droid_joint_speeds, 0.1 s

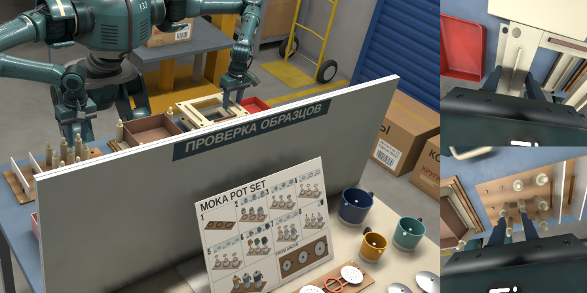R joints 85 71 -93 129 -97 84 -122, 347 -271 115, 1 1 -100, 0 -100 -1, 34. L joints 97 81 -112 126 81 -77 47, 335 337 86, 1 0 -100, 1 -100 0, 49. Torso joints 357. Base. Camera 1571 -776 1067, -61 54 -58, 58 80 14

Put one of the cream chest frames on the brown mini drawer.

[0.11, 0.03, -0.21, -0.01, -0.03, -0.11, -0.04, 0.70, 0.03, -0.66, 0.17, 0.18, 0.19, -0.03, 0.79, 0.63, 0.021, 0.000, 0.000, 0.00]
